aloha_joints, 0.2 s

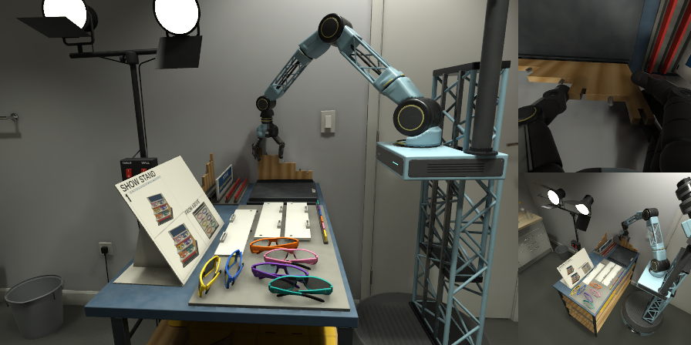R joints 40 40 8 94 -18 43 -20, 647 -444 165, 0 -14 -99, 100 -1 0, 109, tips 0 -66 176, 30 48 178, 0 67 177, -30 48 178. Torso joints 554. Base. Camera 527 1260 452, 10 -97 -22, -99 -9 -3
[0.702, 0.700, 0.143, 1.647, -0.318, 0.746, -0.354, 0.72, 0.000, -0.066, 0.176, 0.030, 0.048, 0.178, 0.000, 0.067, 0.177, -0.030, 0.048, 0.178, 0.554, 0.000, 0.000, 0.000]

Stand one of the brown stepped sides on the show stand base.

[0.699, 0.708, 0.140, 1.645, -0.321, 0.743, -0.352, 0.62, 0.000, -0.057, 0.176, 0.030, 0.048, 0.178, 0.000, 0.053, 0.178, -0.030, 0.047, 0.178, 0.554, 0.000, 0.000, 0.000]
